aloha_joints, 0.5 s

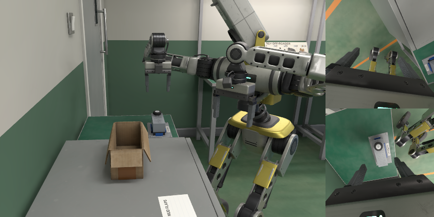R joints 99 78 -69 129 -69 112 6, 293 -303 191, 0 0 -100, -75 66 0, 80. L joints 112 37 -91 109 -69 96 -108, 385 121 189, 0 0 -100, 0 -100 0, 110. Torso joints 243. Base. Camera 1168 551 503, -69 -65 -31, -69 73 1
[1.952, 0.654, -1.582, 1.897, -1.212, 1.680, -1.879, 1.00, 1.729, 1.367, -1.197, 2.249, -1.196, 1.950, 0.106, 0.73, 0.243, 0.000, 0.000, 0.000]

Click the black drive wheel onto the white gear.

done
